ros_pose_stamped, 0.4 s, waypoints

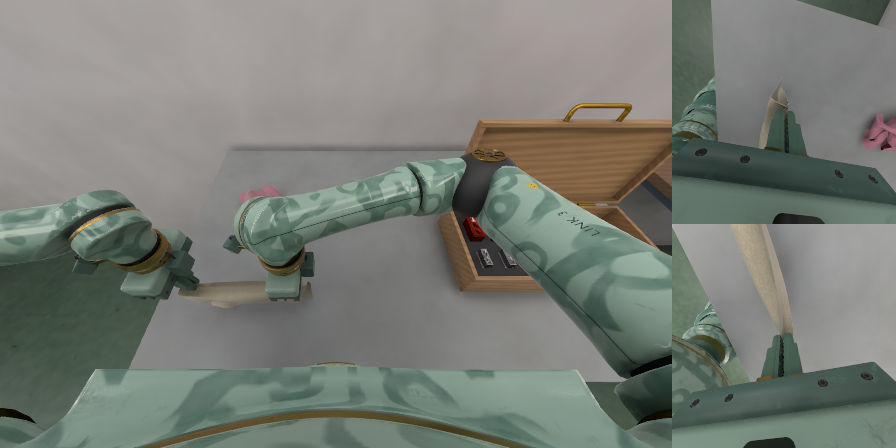R 289 83 147, 1 0 -100, 100 1 1, 3. L 291 299 146, 0 0 -100, 100 0 0, 2. Base. Head 0 54. Camera 123 0 591, 58 0 -81, 0 -100 0
right_pose: {position: {x: 0.2892, y: 0.0834, z: 0.1466}, orientation: {x: 0.705, y: 0.710, z: 0.005, w: 0.002}}
right_gripper: {position: 0.0031}
left_pose: {position: {x: 0.2913, y: 0.2993, z: 0.1456}, orientation: {x: 0.709, y: 0.705, z: 0.001, w: 0.001}}
left_gripper: {position: 0.0022}
base: {forward: 0.0000, left: 0.0000, turn_left: 0.000}
head: {pan: 0.001, tilt: 0.950}

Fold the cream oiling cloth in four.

right_pose: {position: {x: 0.2898, y: 0.0316, z: 0.1532}, orientation: {x: 0.705, y: 0.710, z: 0.002, w: 0.003}}
right_gripper: {position: 0.0057}
left_pose: {position: {x: 0.2914, y: 0.2474, z: 0.1528}, orientation: {x: 0.709, y: 0.705, z: 0.000, w: 0.003}}
left_gripper: {position: 0.0000}
base: {forward: 0.0000, left: 0.0001, turn_left: 0.000}
head: {pan: 0.000, tilt: 0.950}
